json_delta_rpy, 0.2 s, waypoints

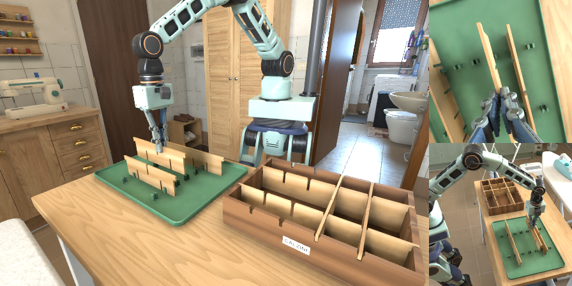R 567 -230 128, 1 0 -100, 98 -20 1, 4. Base. Camera 1035 201 364, -83 -43 -36, -45 89 -4

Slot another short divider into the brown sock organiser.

{"arm": {"position": {"x": 1.2, "y": 23.0, "z": 42.0}, "rotation": {"roll": 0.1, "pitch": 0.2, "yaw": -4.9}, "grip": 0.00}, "base": {"forward": -0.1, "left": 0.1, "turn_left": 0.0}}
